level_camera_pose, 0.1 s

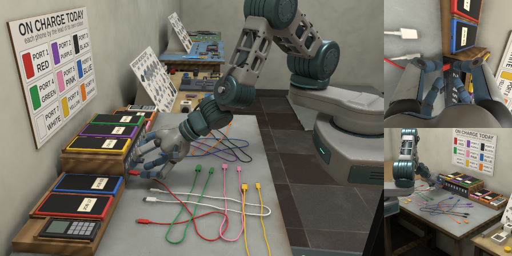R -139 470 765, -77 63 5, -39 -54 75, 40, tips 0 -29 158, 30 0 157, 0 30 158, -30 0 158. Base. Camera 530, 0 42 91, 100 0 0
R465618441423563505461446575040t500500500i500500500m500500500r500500500 B500500500

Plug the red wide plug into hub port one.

R465620441423563506461446574030t500505500i495500500m500495500r505500500
